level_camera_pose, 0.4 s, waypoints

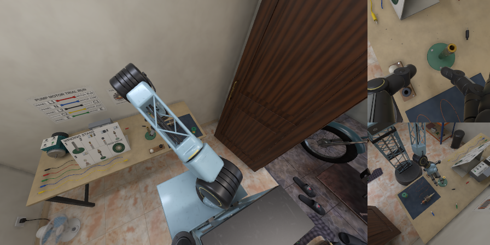R -293 926 643, -48 87 5, 8 -1 100, 48, tips 0 -37 176, 30 123 159, 0 34 178, -30 126 156. Base. Camera 1092, 0 78 62, 100 0 0
R427732411452587505508499600048t500500500i500500500m500500500r500500500 B500500500

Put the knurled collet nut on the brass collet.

R443741393497600500509500600048i500502498r500499500
